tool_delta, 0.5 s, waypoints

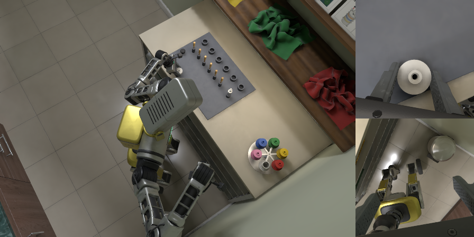R 98 1193 137, 0 100 0, -24 0 -97, 110. L 24 1632 885, 50 87 1, 2 1 -100, 46. Base. Camera 1666, 1 95 32, 100 -1 0

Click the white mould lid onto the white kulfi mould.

R500499500 L589561505493500511487 B500500500
